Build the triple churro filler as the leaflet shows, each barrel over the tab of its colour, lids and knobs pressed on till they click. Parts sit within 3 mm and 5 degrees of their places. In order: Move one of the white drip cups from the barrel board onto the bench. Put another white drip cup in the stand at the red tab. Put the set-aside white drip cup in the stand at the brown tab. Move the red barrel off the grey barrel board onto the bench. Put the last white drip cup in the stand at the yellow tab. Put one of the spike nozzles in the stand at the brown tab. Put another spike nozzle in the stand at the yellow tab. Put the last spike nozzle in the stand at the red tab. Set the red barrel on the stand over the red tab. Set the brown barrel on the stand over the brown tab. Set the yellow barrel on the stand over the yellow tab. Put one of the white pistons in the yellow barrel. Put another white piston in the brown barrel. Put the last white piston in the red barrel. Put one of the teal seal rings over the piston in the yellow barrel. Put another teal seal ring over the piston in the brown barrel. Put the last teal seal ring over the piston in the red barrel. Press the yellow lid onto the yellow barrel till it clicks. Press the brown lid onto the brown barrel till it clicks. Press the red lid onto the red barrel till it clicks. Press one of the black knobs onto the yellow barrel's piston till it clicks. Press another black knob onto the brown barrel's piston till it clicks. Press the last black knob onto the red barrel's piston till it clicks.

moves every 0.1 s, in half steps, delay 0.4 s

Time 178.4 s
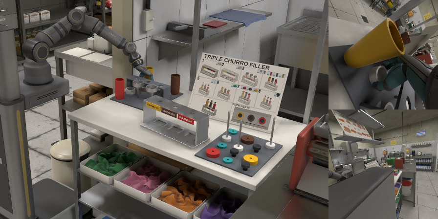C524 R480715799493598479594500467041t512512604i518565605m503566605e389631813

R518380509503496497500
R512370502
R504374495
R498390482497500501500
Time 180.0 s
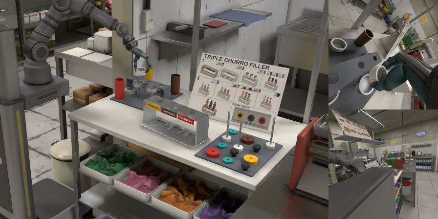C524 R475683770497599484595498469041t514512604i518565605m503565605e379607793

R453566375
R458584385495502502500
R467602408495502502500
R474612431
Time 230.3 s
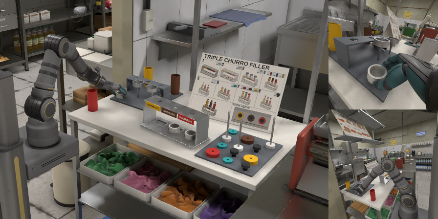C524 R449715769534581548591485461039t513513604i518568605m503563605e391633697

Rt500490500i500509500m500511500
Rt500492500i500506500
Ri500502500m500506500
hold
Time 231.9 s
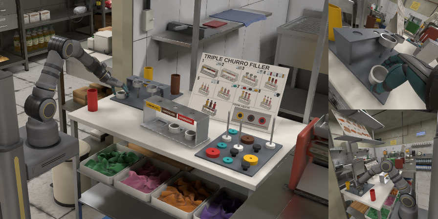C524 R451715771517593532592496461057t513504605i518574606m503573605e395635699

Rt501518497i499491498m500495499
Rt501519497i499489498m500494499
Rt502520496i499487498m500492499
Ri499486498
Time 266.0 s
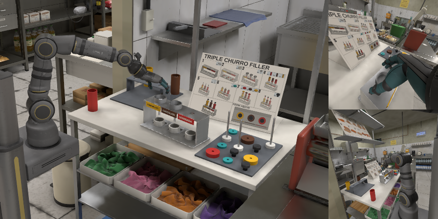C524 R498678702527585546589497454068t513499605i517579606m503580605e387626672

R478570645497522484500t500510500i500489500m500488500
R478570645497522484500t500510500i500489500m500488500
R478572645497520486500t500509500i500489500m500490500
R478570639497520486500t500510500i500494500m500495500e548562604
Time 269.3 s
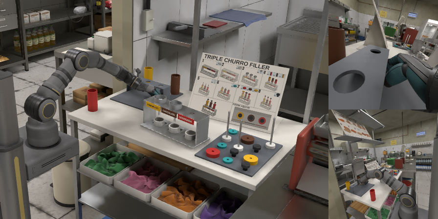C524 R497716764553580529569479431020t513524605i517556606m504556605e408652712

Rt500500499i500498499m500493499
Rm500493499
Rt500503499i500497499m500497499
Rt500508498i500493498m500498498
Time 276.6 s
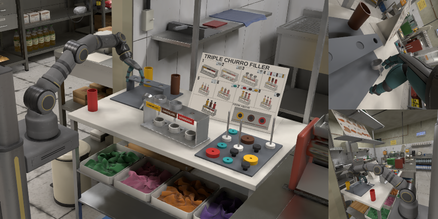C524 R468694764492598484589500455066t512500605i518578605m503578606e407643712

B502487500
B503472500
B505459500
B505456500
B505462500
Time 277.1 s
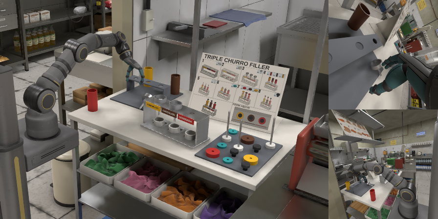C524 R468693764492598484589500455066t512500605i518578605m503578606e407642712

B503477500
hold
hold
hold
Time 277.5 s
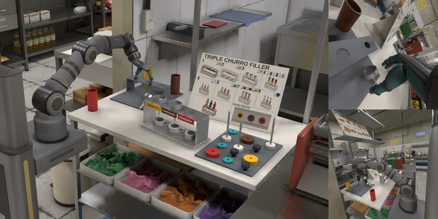C524 R480693756492598484589500455066t512500605i518578605m503578606e420642705

hold
R503502499
R500512500497500503500
R500528500492500504500
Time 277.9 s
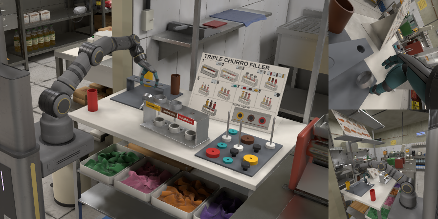C524 R485693754492598484589500455066t512500605i518578605m503578606e425642703

R500552500487500506500
R500570500482498508500
R500578500484498509500
R500574500487500506500
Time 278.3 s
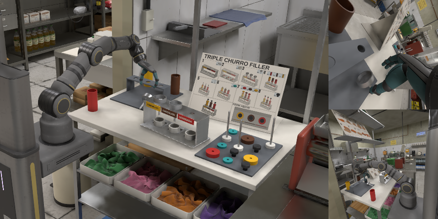C524 R485694754492598484589500455066t512500605i518578605m503578606e425642703

R500560500
R500544500497500501500
R500526500
hold
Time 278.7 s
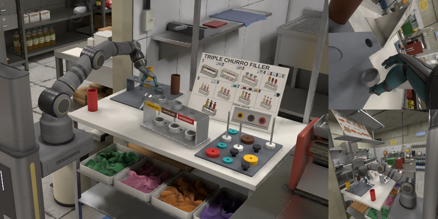C524 R485702754488597477590500456066t512500605i518578605m503578606e426648706

hold
Rt500502500i500498500m500498500
Rt500508500i500492500m500492500
Rt500511500i500488500m500489500
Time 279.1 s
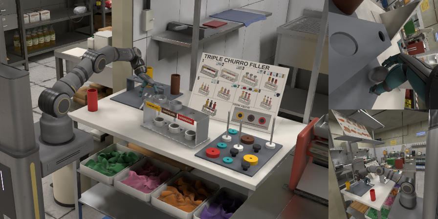C524 R485710754487596474590500456066t512500605i518578605m503578606e427652708

Rt500511500i500489500m500489500
Rt500502500i499500500m500500499
Rt501508500i499497500m500500499
Rt501515499i499493499m500498499
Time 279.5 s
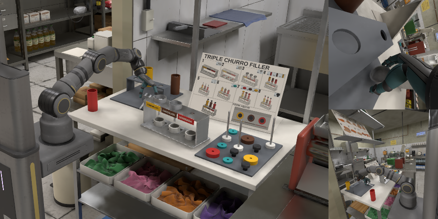C524 R485711754487596474590500456061t513502605i518575605m503576606e427652708

Rt501516498i500491499m500496499
Rt500517498i500489499m500493499
Ri500488499m500492499
hold
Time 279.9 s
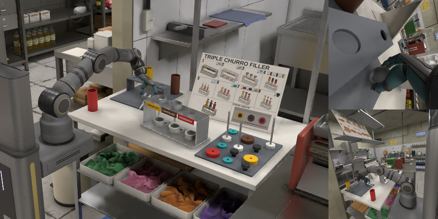C524 R485711754487596474590500456051t513507605i518571606m503571605e427652708

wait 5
R498484495503500499500
R494464492508500496500
R494428487513500492500
R495396485519500490500
R499370478523500489500
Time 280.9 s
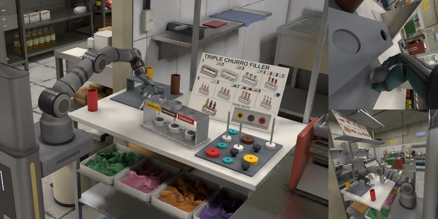C524 R485711754487596474590500456049t513508605i518570605m503570605e427652708

R506356470526498488500
R518356455528498487500
R528362440531498485500
R540376419533498484500
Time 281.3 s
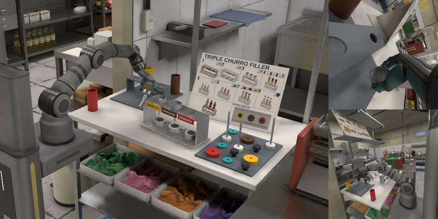C524 R484706753489597478590500456049t513508605i518570605m503570605e425644705

R550390401533498484500
R558408387536496483500
R563424376536496483500
R568440369536498483500
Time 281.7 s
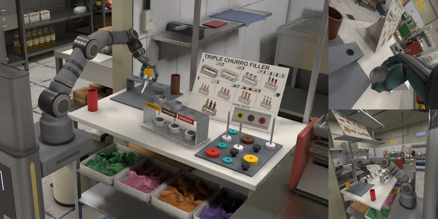C524 R486683748497600493590500457049t513508605i518570605m503570605e421631694

R569454366536498483500
R573466362536498483500
R573474362536498483500
R573480361536498483500
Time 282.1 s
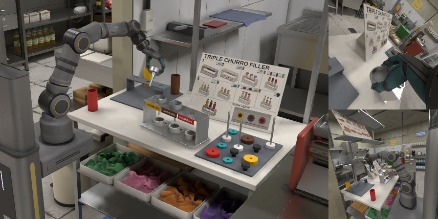C524 R495667733505599512591500458049t513508605i518570605m503570605e414621678

R574486359533498484500
R574488359533498484500
R576490359533498484500
R576490359534498482500
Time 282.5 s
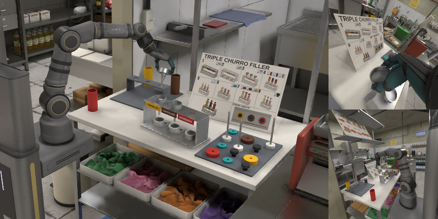C524 R504662716512595528592501460049t512508605i518570605m503570605e407617667

R576492359534498482500
R572498364534500482500
R565508377531500484500
R552524402528500487500
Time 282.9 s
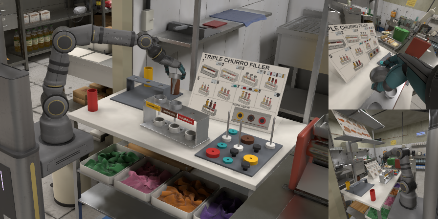C524 R517659694518586547592501462049t512508605i518570605m503570605e407616663

R538538429523498489500e543518464
R524542458518498492500
R513540477
R506530489508500496500
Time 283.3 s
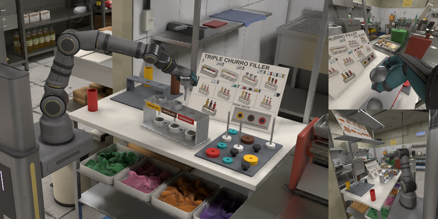C524 R528659674524575562593501462049t512508605i518570605m503570605e414618659

R503520497
R502512501t500517498m501494500
hold
R499502502501500498500
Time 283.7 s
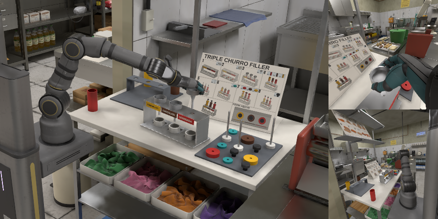C524 R533664665527567569593501463049t512508605i518570605m503570605e420620655

hold
hold
R500498500500500500500
hold
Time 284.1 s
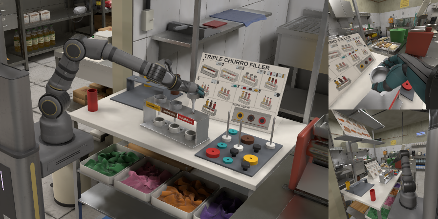C524 R534667664527565570593500463049t511508604i518570605m503571606e421621654

hold
hold
R501500503t502516498m500493499
hold
R501510503499500502500
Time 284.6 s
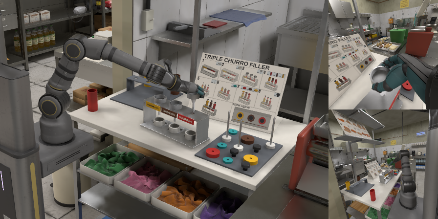C524 R534667664528565571593500463049t511509604i518570605m503571606e421621654

R501526503499500504500
R499550504498500506500
R499574504498500506500
R499584504498500506500
R499580502t503517498i499489499
R499566502
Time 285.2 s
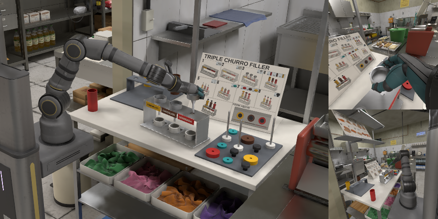C524 R534669665527566570593501463049t512508604i518570605m503571606e421621654

R499550502
R500534500
hold
hold
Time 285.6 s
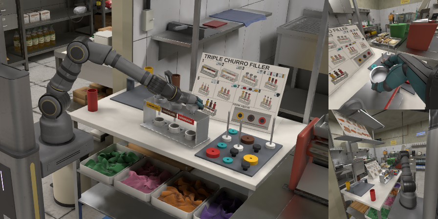C524 R533681665525567570593503463049t512508604i518570605m503571606e424622653

hold
hold
R501502504t500513499i499492499m500495499
R501500504t500504500i500497500m500498500
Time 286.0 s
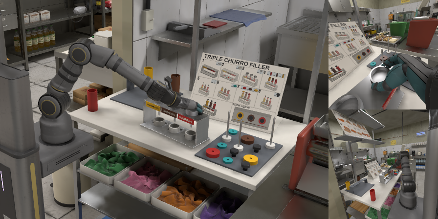C524 R533686665526567570593503463049t513508604i518570605m504570606e426624652

Rt500499500i500501500m500501500
Rt500499500i500501500m500501500
Rt500499500i500502500m500502500
R499496502t501498500i500502500m500503500
R500482500t501494500i500505500m500506500
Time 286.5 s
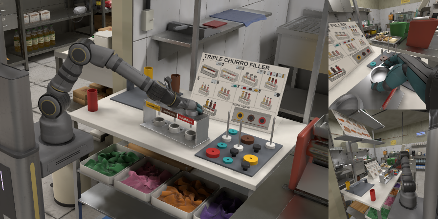C524 R533686665526567570593502463050t513508605i518570605m504571605e426624652

R497464503t500493500i500507500m499509500
R483444513495494502500i500506500m499506500
R468436523490490503500m500502500
R468448523490490505500
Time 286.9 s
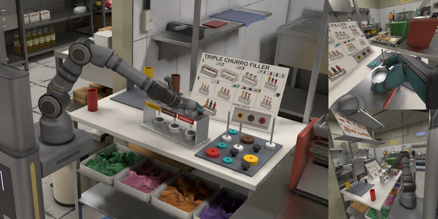C524 R533686665525567570593503463054t513506605i518572605m504573605e426624652

Re480488527
R491486507e494496530
Re503500533
Re503502533
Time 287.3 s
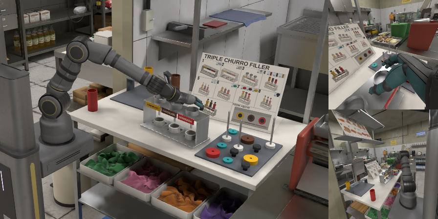C524 R532679666524568569594503465068t513499605i518579605m503580605e423622654

R499498502e506502532
R479498516496496501500t500505500i500496500m500495500e486494527
R442500539489488502500e450480516
R406500562482482504500t500502500i500499500m500499500
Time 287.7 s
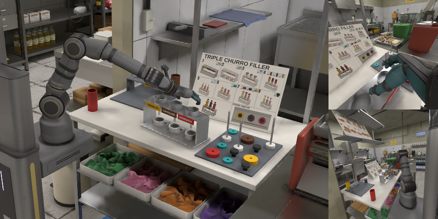C524 R529676668521571568595504468069t513499604i518579605m504580605e420620658

R381500576475478504500t500505500i500497500m500498500
R372502584475476506500t500502500i500498500
R368502589473474505500t500505500i500497500
R366504588473474505500t500499500i499500500
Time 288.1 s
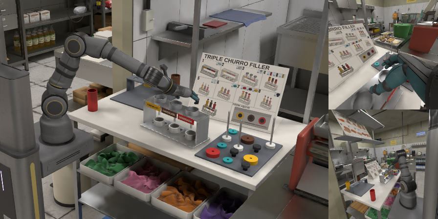C524 R526676670519572567595503469062t513502605i518576605m504576605e419620662

R366502588471474504500t500499500i500501500
R366502588471474503500i500501500
R366502588471474503500
R366504588471474503500
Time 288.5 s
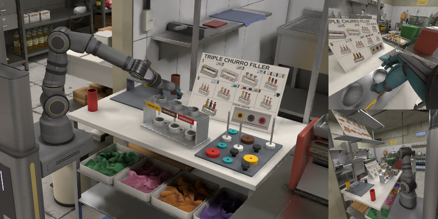C524 R508676681511580559598502480057t513505605i518574605m504575605e402615659

R366504588472476501500
R367504586472476501500
R365504586471476498500
R365506586471476498500
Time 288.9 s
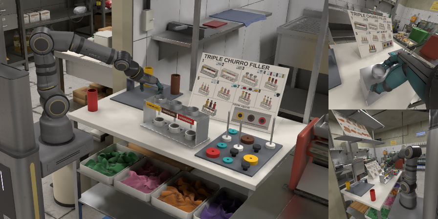C524 R489677692503587550600502491058t513505605i518575605m504575605e386616654

R365506587471474498500e444526484
R366506588472476496500e462520480
R366506590473476497500
R366506588474476495500e493506483
